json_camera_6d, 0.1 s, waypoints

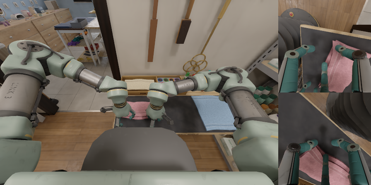R 87 164 543, 5 69 72, -99 15 -7, 48, tips 0 -30 146, 26 15 147, -30 21 149. L -88 153 546, 0 68 73, -65 -56 52, 61, tips 0 41 147, 33 -19 147, -32 -19 147. Base. Head 0 49. Camera 541, 0 -66 -75
{"right": {"position": [0.087, 0.164, 0.543], "rotation": [0.158, 0.710, -0.686, -0.986, 0.147, -0.075], "gripper": 0.048, "thumb": [0.000, -0.030, 0.146], "index": [0.026, 0.015, 0.147], "middle": [-0.030, 0.021, 0.149]}, "left": {"position": [-0.088, 0.153, 0.546], "rotation": [-0.763, 0.473, -0.440, -0.646, -0.561, 0.517], "gripper": 0.061, "thumb": [0.000, 0.041, 0.147], "index": [0.033, -0.019, 0.147], "middle": [-0.032, -0.019, 0.147]}, "base": [0.000, 0.000, 0.000], "head": [0.000, 0.849]}

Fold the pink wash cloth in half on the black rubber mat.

{"right": {"position": [0.087, 0.159, 0.539], "rotation": [0.161, 0.709, -0.686, -0.985, 0.153, -0.074], "gripper": 0.051, "thumb": [0.000, -0.031, 0.147], "index": [0.026, 0.015, 0.147], "middle": [-0.033, 0.024, 0.149]}, "left": {"position": [-0.087, 0.150, 0.542], "rotation": [-0.763, 0.473, -0.440, -0.646, -0.560, 0.518], "gripper": 0.061, "thumb": [0.000, 0.039, 0.147], "index": [0.033, -0.019, 0.146], "middle": [-0.033, -0.019, 0.147]}, "base": [0.000, 0.000, 0.000], "head": [-0.001, 0.849]}
